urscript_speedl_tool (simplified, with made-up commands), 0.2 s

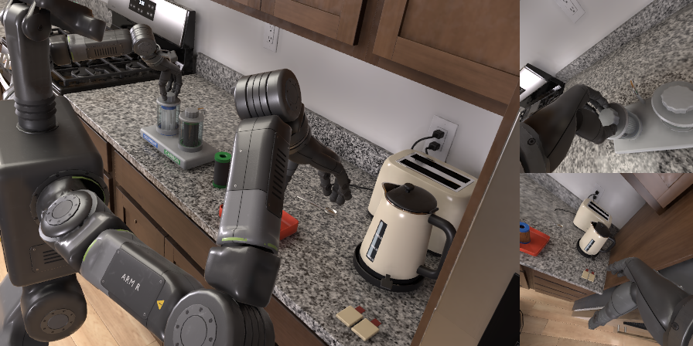R 120 430 657, 0 100 0, 86 0 51, 96, tips 15 -12 123, 21 106 124, 4 106 125, -13 107 122, -28 104 102. L -228 613 1480, -1 100 0, -55 -1 -84, 32, tips 17 -24 124, 20 -71 126, 3 -71 125, -13 -63 122, -27 -65 110. Base. Camera 1702, 6 51 86, 99 -11 0

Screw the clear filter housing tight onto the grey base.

right: speedl(in_tool([0.000, 0.000, 0.000, 0.00, 0.00, 0.00]), a=5)
right: rq_move(0)
right: set_thumb([0.000, 0.000, 0.000])
right: set_index([0.000, 0.000, 0.000])
right: set_middle([0.000, 0.000, 0.000])
right: set_ring([0.000, 0.000, 0.000])
right: set_little([0.000, 0.000, 0.000])
left: speedl(in_tool([-0.003, 0.004, 0.001, 0.01, -0.04, 1.71]), a=5)
left: rq_move(209)
left: set_thumb([0.000, 0.000, 0.000])
left: set_index([0.000, 0.000, 0.000])
left: set_middle([0.000, 0.000, 0.000])
left: set_ring([0.000, 0.000, 0.000])
left: set_little([0.000, 0.000, 0.000])
set_base([0.000, 0.000, 0.00])
